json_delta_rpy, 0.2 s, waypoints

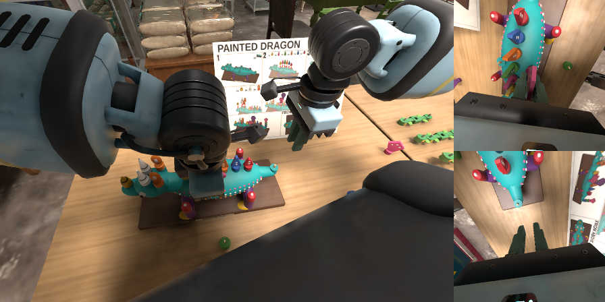R 381 -279 159, -1 -1 -100, 97 -24 0, 18. L 373 -63 144, 17 -5 -98, -96 24 -17, 14. Base. Camera 198 -29 474, 56 -24 -80, -39 -92 0

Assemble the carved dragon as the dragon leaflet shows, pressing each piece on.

{"right": {"position": {"x": 0.1, "y": 0.1, "z": -0.1}}, "left": {"position": {"x": 0.3, "y": 0.0, "z": 0.1}, "rotation": {"roll": -0.3, "pitch": 0.3, "yaw": 0.0}, "grip": 0.17}, "base": {"forward": 0.0, "left": 0.2, "turn_left": 0.0}}
